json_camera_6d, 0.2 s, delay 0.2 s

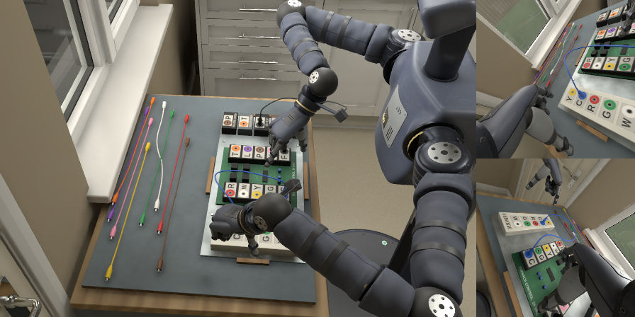R 128 -7 1210, 0 70 71, -87 35 -35, 71, tips 16 -12 123, 15 105 124, 6 44 75, -10 40 66, -22 39 59. L -8 181 1024, 0 70 71, 77 45 -45, 72, tips 15 13 123, 15 -105 123, 6 -44 74, -10 -40 66, -22 -39 59. Base. Camera 977, 1 -70 -71
{"right": {"position": [0.128, -0.007, 1.210], "rotation": [0.500, 0.619, -0.605, -0.866, 0.354, -0.353], "gripper": 0.071, "thumb": [0.016, -0.012, 0.123], "index": [0.015, 0.105, 0.124], "middle": [0.006, 0.044, 0.075], "ring": [-0.010, 0.040, 0.066], "little": [-0.022, 0.039, 0.059]}, "left": {"position": [-0.008, 0.181, 1.024], "rotation": [0.637, -0.548, 0.542, 0.771, 0.454, -0.447], "gripper": 0.072, "thumb": [0.015, 0.013, 0.123], "index": [0.015, -0.105, 0.123], "middle": [0.006, -0.044, 0.074], "ring": [-0.010, -0.040, 0.066], "little": [-0.022, -0.039, 0.059]}, "base": [0.000, 0.000, 0.000]}

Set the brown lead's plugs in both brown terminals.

{"right": {"position": [0.121, -0.020, 1.201], "rotation": [0.477, 0.642, -0.600, -0.879, 0.338, -0.337], "gripper": 0.056, "thumb": [0.015, 0.003, 0.124], "index": [0.015, 0.095, 0.125], "middle": [0.006, 0.043, 0.075], "ring": [-0.010, 0.040, 0.066], "little": [-0.021, 0.039, 0.059]}, "left": {"position": [-0.013, 0.170, 1.013], "rotation": [0.616, -0.546, 0.567, 0.787, 0.436, -0.435], "gripper": 0.058, "thumb": [0.015, 0.003, 0.124], "index": [0.015, -0.088, 0.125], "middle": [0.006, -0.044, 0.074], "ring": [-0.010, -0.040, 0.066], "little": [-0.021, -0.040, 0.059]}, "base": [0.000, 0.000, 0.000]}
